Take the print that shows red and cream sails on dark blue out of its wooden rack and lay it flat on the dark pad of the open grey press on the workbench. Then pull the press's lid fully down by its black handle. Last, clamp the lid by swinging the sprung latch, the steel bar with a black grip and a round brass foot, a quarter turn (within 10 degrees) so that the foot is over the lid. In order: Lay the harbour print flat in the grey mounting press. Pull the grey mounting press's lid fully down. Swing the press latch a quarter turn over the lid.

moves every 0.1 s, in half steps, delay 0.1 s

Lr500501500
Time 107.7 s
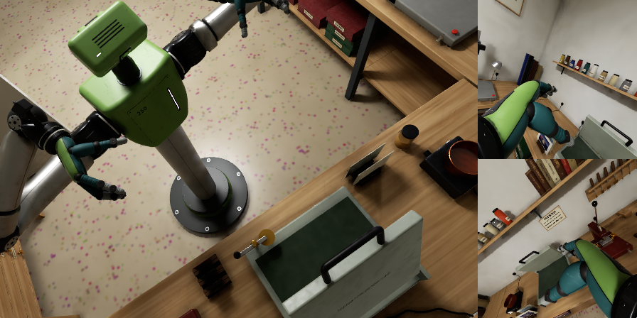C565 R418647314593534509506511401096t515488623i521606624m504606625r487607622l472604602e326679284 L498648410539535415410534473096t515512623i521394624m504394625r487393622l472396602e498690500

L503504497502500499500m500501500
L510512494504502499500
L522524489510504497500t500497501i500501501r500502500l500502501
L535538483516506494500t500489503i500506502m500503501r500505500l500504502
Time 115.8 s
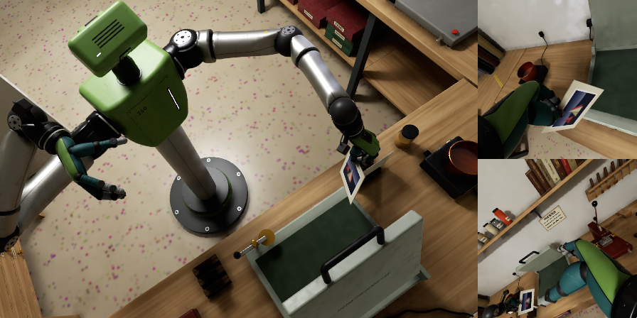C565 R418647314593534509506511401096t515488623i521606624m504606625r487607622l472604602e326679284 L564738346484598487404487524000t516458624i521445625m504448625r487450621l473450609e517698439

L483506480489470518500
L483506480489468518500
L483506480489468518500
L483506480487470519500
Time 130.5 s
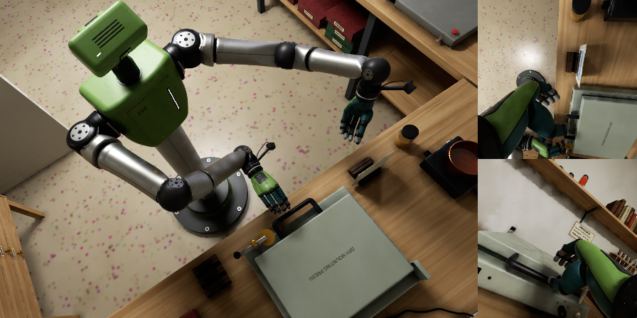C565 R504759322549565442528425440036t515522624i521573625m504572625r487573622l473577609e426698309 L565730363474553419492415447054t515488624i521418625m504419625r487418622l472416610e517716441

R443430473538496489500t500497500i500502500m500503500r500503500
R442436466538496489500e413440429
R438446458535496489500t500497500i500502500m500502500r500502500l500501500e404436437
R436456452535496489500e390456436
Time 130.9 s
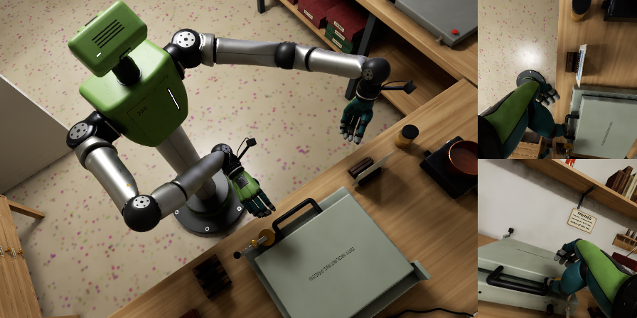C565 R492744316557573463525441423042t515519624i521576625m504576625r487576622l473578609e407685293 L565730363474553419492415447054t515488624i521418625m504419625r487418622l472416610e517716441

R436470444536496490500i500501500m500501500r500501500e374482432
R434480435538496489500r500501500l500501500e358498435
R432488429536496487500t501499500i500501500m500501500r500501500
R430498423535496489500r500501500
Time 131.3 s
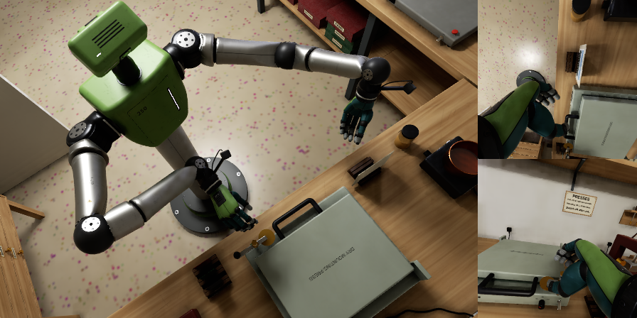C565 R478738304564575485523462410045t514517624i521577625m504577625r487577622l473579609e377684279 L565730363474553419492415447054t515488624i521418625m504419625r487418622l472416610e517716441

R430504418535496489500t500499500i500501500m500501500r500501500l500501500
R431508416538496489500i500501500
R441518422535496489500e361534503
R456530430531496490500t500499500
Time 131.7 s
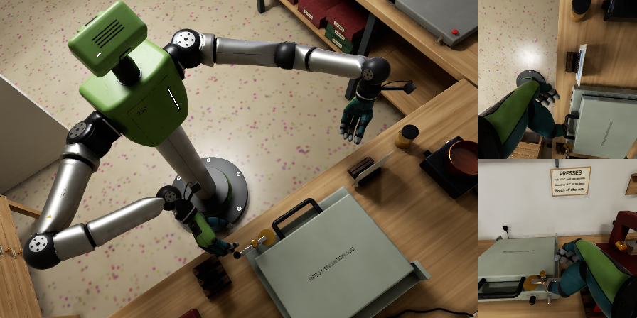C565 R465739290570571505524483404047t515516624i521578625m504578625r487578622l473580609e350689276 L565730363474553419492415447054t515488624i521418625m504419625r487418622l472416610e517716441

R475534445523496493500
R487530464515498495500
R494520481507500496500
R496508493504500499500
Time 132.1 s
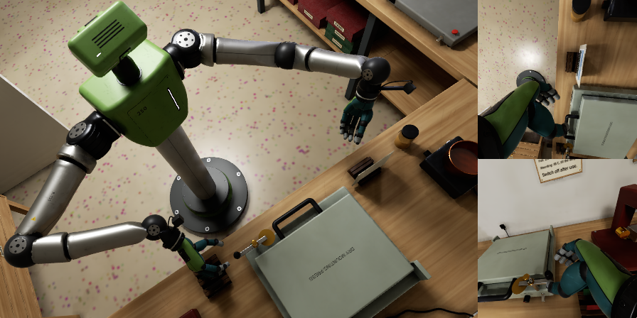C565 R458746277574565519526499403048t515515624i521578625m504578625r487578622l473580609e334696278 L565730363475553419492415447054t515488624i521418625m504419625r487418622l472416610e517716441

hold
hold
hold
hold
hold
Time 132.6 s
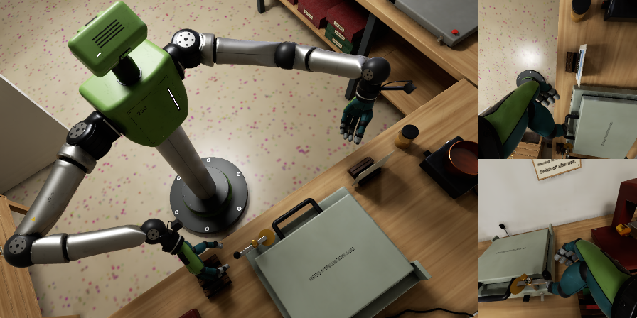C565 R458746277574564520526500403048t515515624i521578625m504578625r487578622l473580609e334696278 L565730363475553419492415447054t515488624i521418625m504419625r487418622l472416610e517716441

R503500500
hold
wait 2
R504504502
R508508503t500502500i500498500m500498500r500498500l500498500
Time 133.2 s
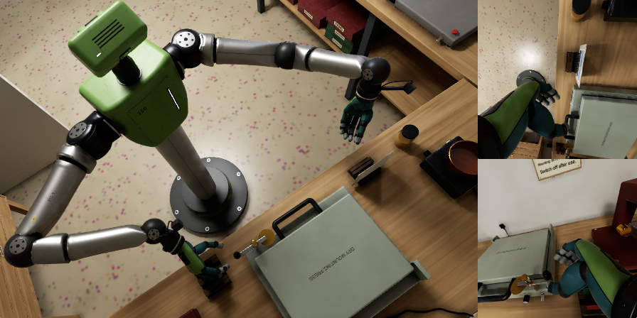C565 R458746277574564520526500403048t515515624i521578625m504578625r487578622l473580609e335696277 L565730363475553419492415447054t515488624i521418625m504419625r487418622l472416610e517716441

R514516504t500505500m500499500
R520522504t500502500m500498500r500498500l500499500
R526528506t500503500i500498500r500497500l500497500
R531534508t501511498i500493499m500496499r500495500l500495500
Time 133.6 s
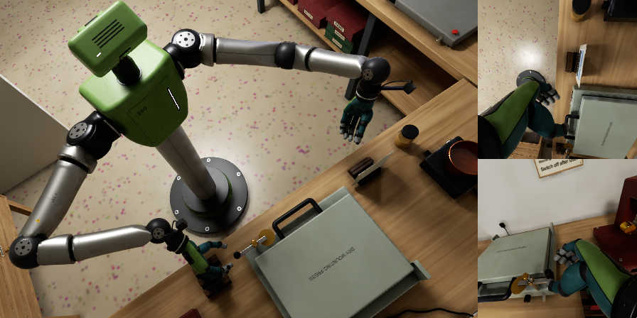C565 R461749278574564520526500403043t515519624i521576625m504576625r487576622l473579609e339697276 L565730363475553419492415447054t515488624i521418625m504419625r487418622l472416610e517716441

R528532508t500504500i500496500m500496500r500496500l500497500
R524526506t500504500i500497500m500498500r500495500l500495500e535506494
R517516504t501511498i500494499m500496500r500496500l500495500
R510510502t500501500i500496500m500497500r500496500l500497500
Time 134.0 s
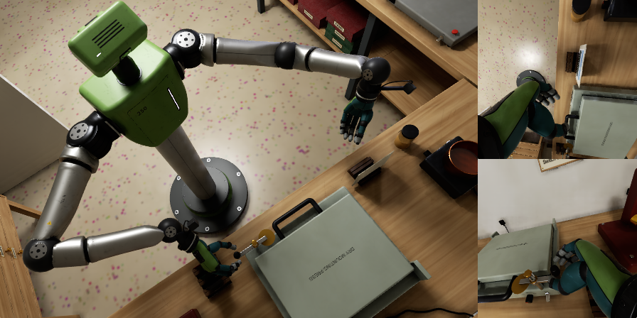C565 R468756280574564520526500403032t515525624i521571625m504573625r487570622l473573609e348699275 L565730363475553419492416447054t515488624i521418625m504419625r487418622l472416610e517716441

Rt499501501i500497500m500496500r500495500l499495500
Rt499494502i500498501m500496501r500495500
R500500500i500497501m500496501r500495500l500495500
Rt500497500i500496500m500495500r500495500l500494500
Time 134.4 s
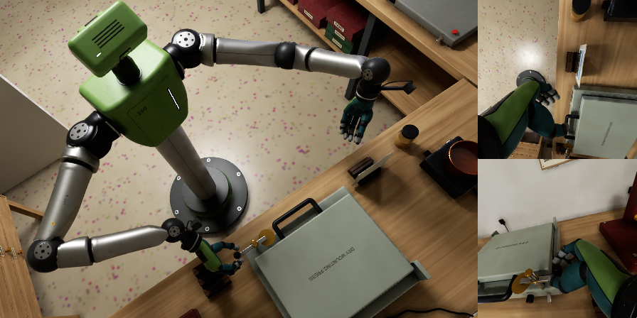C565 R468757280574564520526500403026t515526624i521566625m504567625r487564622l472567609e349700275 L565730363475553419492415447054t515488624i521418625m504419625r487418622l472416610e517716441

Ri500494500m500494500r500495500l500494500
R501500502i500494500m500494500r500495500l500494500
R498500507500504500500i500495500m500500499r500495500l500494500
R495500515500510500500i500494500r500495500l500494500
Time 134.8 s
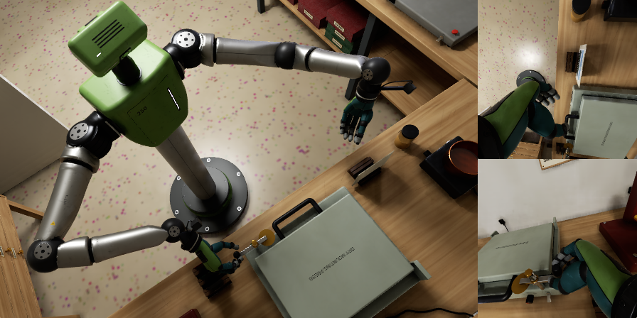C565 R468757280574564520525500403022t515524624i521560626m504562626r487558622l472560610e349700275 L565730363475553419492415447054t515488624i521418625m504419625r487418622l472416610e517716441

R492500528500516500500i500494500r500495500l500494500
R490500537500524500500t500505500i500497499m500499500r500499500l500500499
R493500548500528500500t501516496i500493496m500496499r500499499l500502500
R500498552500530500500t502526492i499488494m500493498
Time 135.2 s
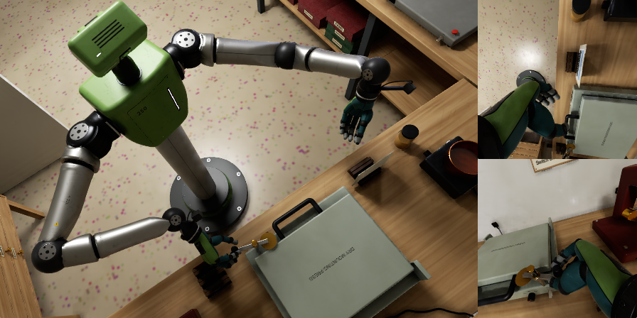C565 R466757285576564511514501401020t515525624i521555626m504564625r487554622l472554609e352701274 L565730363475553419492415447054t515488624i521418625m504419625r487418622l472416610e517716441

R507500554500532500500t503527489i499485493m501492497r501496498l500501500
R515502564500530500500t502519493i498482492m501486495r502490496e604506508
R525504563500528500500t502520492i498482493m501486496r502492497l500498500
R530504553502530499500t501521491i499485494m500489496r502494498
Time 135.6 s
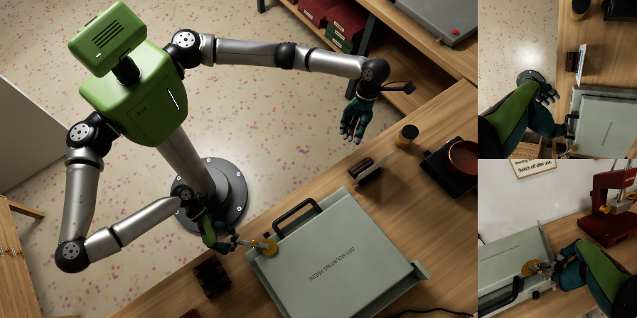C565 R468757295576565490487499401007t518537622i520555624m504564625r486558622l472557609e375703276 L565730363475553419492416447054t515488624i521418625m504419625r487418622l472416610e517716441

R533504545502528499500t500522490m500491497r501496499e604504530
R537504540502522499500t498522490i499486495m500490497l500497500e595488535
R536502533502514499500e573486530
R529502525t497521491m501488496e547490521
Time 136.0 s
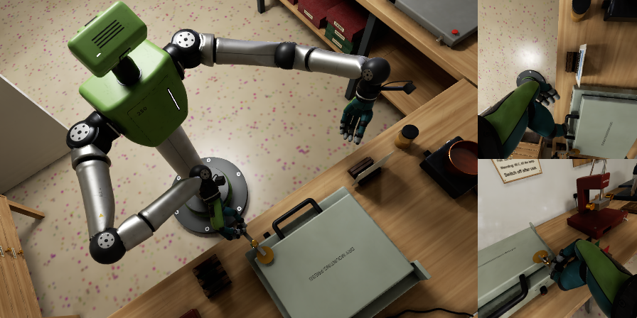C565 R474757303572565475468499405003t520540622i521552625m503563626r486558622l472554609e394702283 L565730363475553419492416447054t515488624i521418625m504419625r487418622l472416610e517716441

R517502517i499485494l500499500e524494513
Rt499519491i500483493m501487495
R514504514502498496500
R510504515
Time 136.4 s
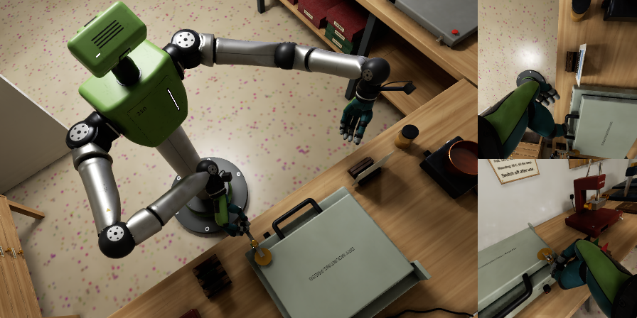C565 R476757303571565473466499406000t518543621i516554625m503562626r485562623l472552609e396701284 L565730363475553419492416447054t515488624i521418625m504419625r487418622l472416610e517716441

hold
Rr502490496
Re507496505
Rt500511495i503485494m501492497r502492498e510488505
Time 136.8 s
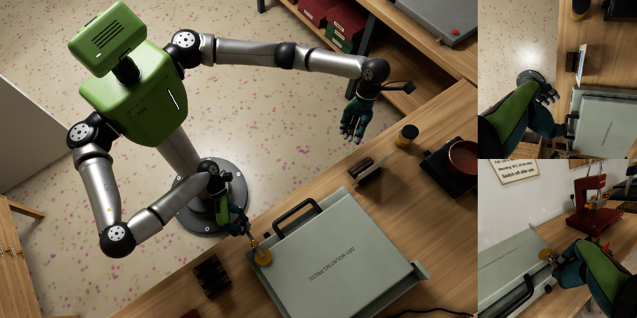C565 R476757303572564473466499406000t518545620i517554625m504561626r486563623l472552609e396701284 L565730363475553419492416447054t515488624i521418625m504419625r487418622l472416610e517716441

R502502514t500504499i501495499m500497499r501497500e510484505
R500502513t500499500i499500500m500501500r500500501l500501500e507486505
R501502510t499499500i499501500r500501500l500502500e504492502
R497502508t499500500i500497499m500498499r500498499l500499500e500496500
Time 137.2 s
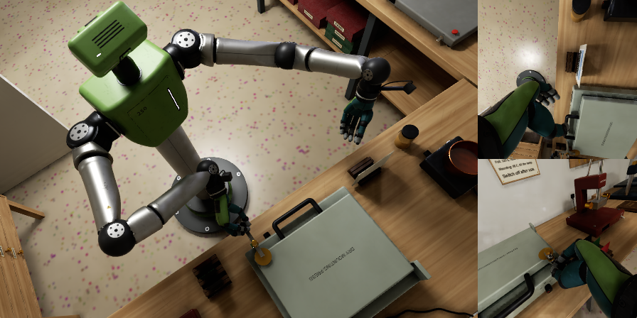C565 R476757304572564474467499406002t519544620i517558627m504564627r486567625l472553609e397697284 L565730363475553419492416447054t515488624i521418625m504419625r487418622l472416610e517716441

R494502505t500499500i500497499m500498499r500498499l500501500
R493502504t500497500i499499499m500500499r500500499l500503500
R491502502t499489501i499508498m500504498r501504498l500508500 L500500503
R491502502t497489503i501506498m500500498r501500498l500507500
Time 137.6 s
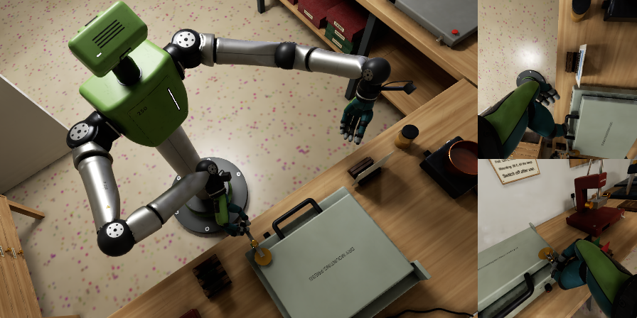C565 R475757304573564475467500406009t518539621i516560626m504567627r486568623l472557609e397697284 L565730363474553419492415447054t515488624i521418625m504419625r487418622l472416610e517716441

R492498499t497485503i502510498m500503498r501503499l500510500
R493488495t498491502i502508499m500502498r501500499
R492464494t499491501i503508500m500506498r501504499l500509500
R488440489t499496501i502503501m500504500l500509500 L500500500
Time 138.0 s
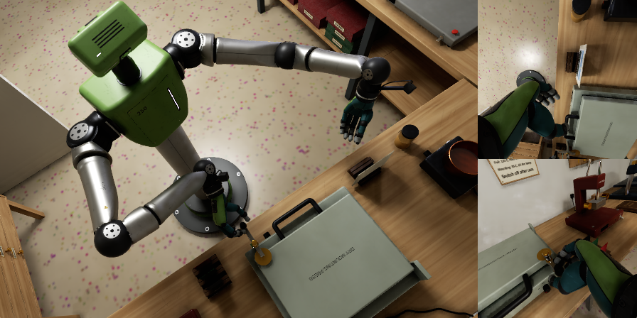C565 R474755303572564475467500406029t516526624i519570624m504569624r487569622l473566609e395696284 L565730363474553419492415447054t515488624i521418625m504419625r487418622l472416610e517716441

R478432477500496500500t500494500i502503501m500504501r500505500l500510500 L499500498
R465434462500492500500t500495500i501502501m500503501r500504500
R452438444500486500500t500494500i500504501m500504501r500505500l500505500
R446446436500484500500t500497500i500502500m500502500r500503500
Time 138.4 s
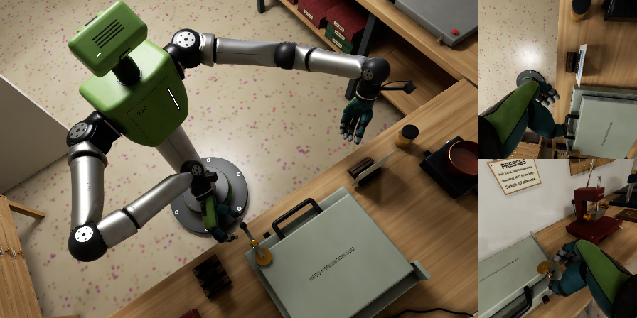C565 R467739296574564479473500404042t515519624i521575625m504576625r487576621l473578610e377686279 L565730363474553419492415447054t515488624i521418625m504419625r487418622l472416610e517716441

R444452435500484500500t500496500i500504500m500503500r500504500l500504500
R451460442500486500500t500498500i500502500r500502500l500502500
R467472458500490500500t500497500i500503500m500503500r500502500l500502500
R479484473500494500500
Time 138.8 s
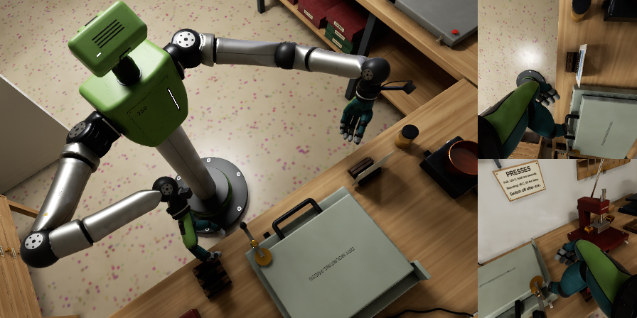C565 R456731283575564487483500401048t515515624i521578625m504579625r487579621l473581610e351686276 L565730363475553419492415447054t515488624i521418625m504419625r487418622l472416610e517716441

R491492489
hold
R500500500
hold
hold
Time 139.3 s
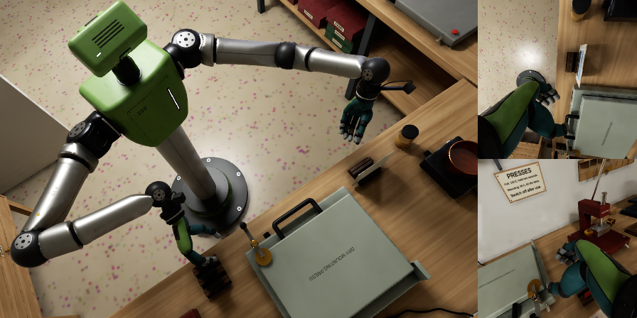C565 R455730282576564488484500401050t515514624i521580625m504580625r487579621l473581610e348686277 L565730363475553419492415447054t515488624i521418625m504419625r487418622l472416610e516716441

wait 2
R499500498e498494501
hold
R500500500
hold
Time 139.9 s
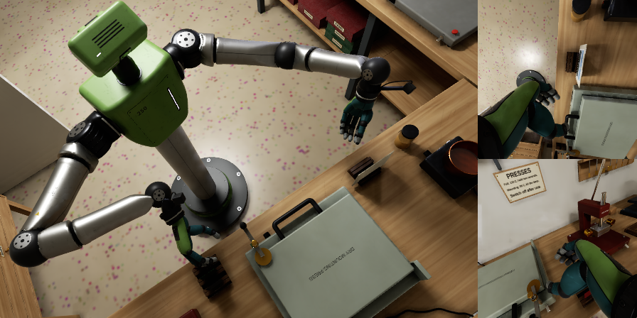C565 R455730282576564488484500401050t515514624i521580625m504580625r487579621l473581610e348685277 L565730363475553419492415447054t515488624i521418625m504419625r487418622l472416610e517716441

hold
hold
hold
hold
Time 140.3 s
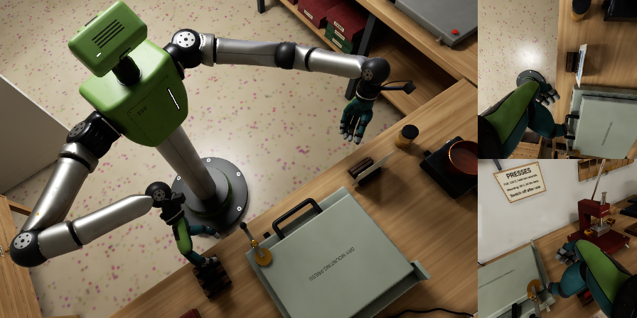C565 R455730282576564488484500401050t515514624i521580625m504580625r487579621l473581610e348685277 L565730363475553419492415447054t515488624i521418625m504419625r487418622l472416610e517716441

hold
hold
hold
hold
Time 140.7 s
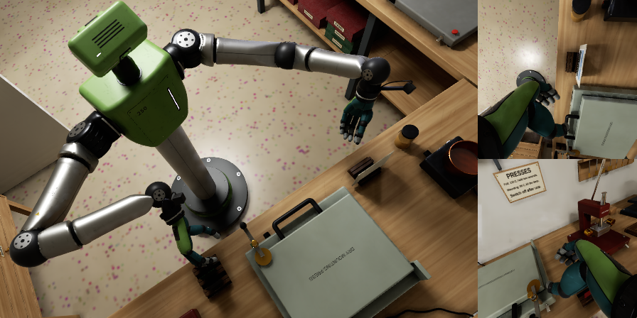C565 R455730282576564488484500401050t515514624i521580625m504580625r487579621l473581610e348685277 L565730363475553419492415447054t515488624i521418625m504419625r487418622l472416610e517716441

done
